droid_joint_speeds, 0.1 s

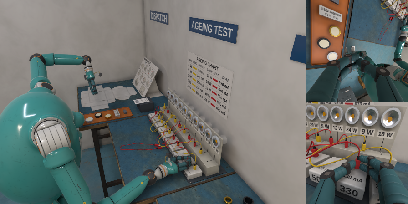R joints 16 26 -4 95 -29 -10 134, 605 -324 52, 100 4 -3, 5 -98 19, 6, tips 0 -11 143, 12 13 145, -12 12 146. L joints 70 113 -62 104 -40 77 -87, 360 395 231, -2 -51 -86, -3 -86 51, 0, tips 0 5 144, 12 -3 146, -12 -3 146. Torso joints 460. Base. Camera 37 -984 824, 44 78 -45, 86 -51 -3

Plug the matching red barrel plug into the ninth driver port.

[0.01, -0.04, 0.04, -0.08, -0.02, 0.08, -0.01, 1.00, 0.000, 0.000, 0.000, 0.000, 0.000, 0.000, 0.000, 0.000, 0.000, 0.01, -0.01, 0.01, 0.00, -0.01, 0.00, 0.02, 1.00, 0.000, 0.000, 0.000, 0.000, 0.000, 0.000, 0.000, 0.000, 0.000, -0.001, 0.000, 0.000, 0.00]
